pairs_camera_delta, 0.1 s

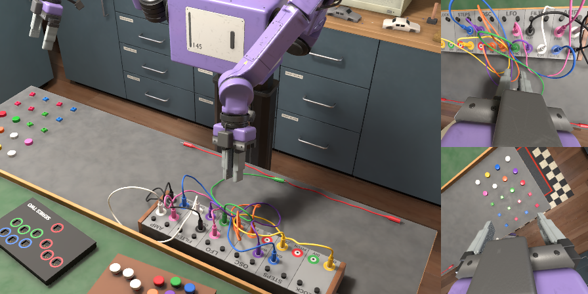R -549 -330 1599, -34 87 36, -60 -49 63, 94. L 30 68 1267, -2 96 26, -79 -18 59, 20. Base. Camera 972, 0 -79 -62

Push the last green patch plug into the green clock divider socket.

R: position x=+0 y=+0 z=+0 | L: position x=+10 y=-31 z=+10 rotation rx=+6.0 ry=+12.3 rz=-1.2 | base forward=+0 left=+0 turn_left=+0.0
